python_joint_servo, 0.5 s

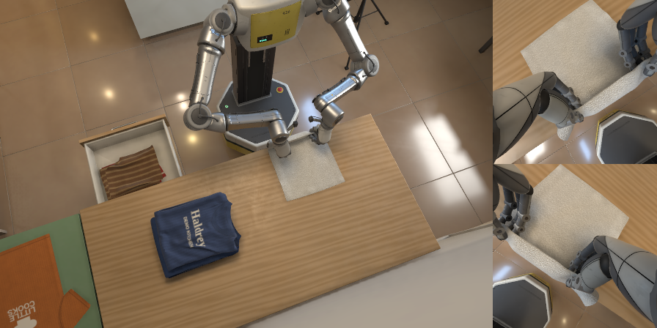R joints 62 46 -84 114 64 -68 83, 512 -85 847, -55 9 -83, 83 9 -55, 6, tips 16 34 136, 25 57 135, 6 55 135, -12 52 132. L joints 37 31 -50 112 50 -97 67, 511 77 847, -56 -9 -82, -83 8 55, 4, tips 16 -36 136, 25 -55 134, 7 -59 135, -12 -52 130. Torso joints 773. Base. Camera 1081 -469 2459, -31 11 -94, 33 94 0
right.servo_j([1.090, 0.803, -1.467, 1.995, 1.116, -1.191, 1.446])
right.gripper.move(0.006)
right.move_thumb(0.016, 0.034, 0.136)
right.move_index(0.025, 0.057, 0.135)
right.move_middle(0.006, 0.055, 0.135)
right.move_ring(-0.012, 0.052, 0.132)
left.servo_j([0.651, 0.545, -0.879, 1.950, 0.874, -1.690, 1.174])
left.gripper.move(0.004)
left.move_thumb(0.016, -0.036, 0.136)
left.move_index(0.025, -0.055, 0.134)
left.move_middle(0.007, -0.059, 0.135)
left.move_ring(-0.012, -0.052, 0.130)
torso.move(0.773)
base.move(0.000, 0.000, 0.000)

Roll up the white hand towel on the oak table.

right.servo_j([1.136, 0.696, -1.422, 1.691, 1.525, -1.273, 1.169])
right.gripper.move(0.000)
right.move_thumb(0.019, 0.062, 0.126)
right.move_index(0.022, 0.045, 0.130)
right.move_middle(0.005, 0.048, 0.132)
right.move_ring(-0.011, 0.052, 0.131)
left.servo_j([0.749, 0.468, -0.831, 1.649, 1.146, -1.768, 1.061])
left.gripper.move(0.000)
left.move_thumb(0.019, -0.064, 0.125)
left.move_index(0.023, -0.046, 0.131)
left.move_middle(0.006, -0.053, 0.132)
left.move_ring(-0.012, -0.051, 0.130)
